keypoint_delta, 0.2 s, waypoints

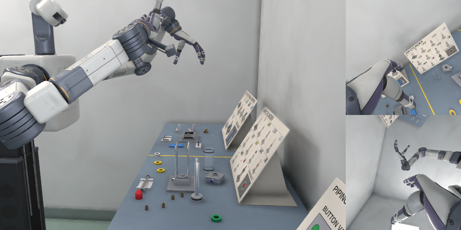R -36 -130 984, 33 -83 44, -8 44 89, 96, tips 15 -12 123, 21 106 124, 4 106 125, -13 107 122, -28 104 102. L 69 50 1401, 0 100 0, -100 0 9, 96, tips 15 12 123, 21 -106 124, 4 -106 125, -13 -107 122, -28 -104 102. Base. Camera 517, 0 20 98, 100 1 0

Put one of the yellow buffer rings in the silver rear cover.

R496489471601578428568482446t500500500i500500500m500500500r500500500l500500500 L500501500 B500500500
